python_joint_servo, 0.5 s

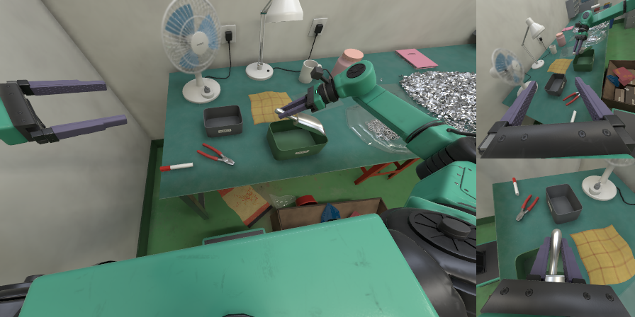R joints 55 69 -63 73 -54 65 -79, 523 -245 915, 28 67 -69, 92 -39 0, 21. L joints -10 58 36 118 -64 72 -57, 407 196 1122, 51 -78 -37, -86 -44 -25, 80. Torso joints 719. Camera 119 -12 1334, 49 -8 -87, -17 -99 0
right.servo_j([0.958, 1.201, -1.105, 1.282, -0.939, 1.135, -1.377])
right.gripper.move(0.021)
left.servo_j([-0.173, 1.020, 0.627, 2.055, -1.111, 1.249, -0.989])
left.gripper.move(0.080)
torso.move(0.719)

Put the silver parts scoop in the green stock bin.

right.servo_j([0.954, 1.175, -1.139, 1.253, -0.969, 1.120, -1.400])
right.gripper.move(0.000)
left.servo_j([-0.173, 1.020, 0.625, 2.054, -1.111, 1.248, -0.991])
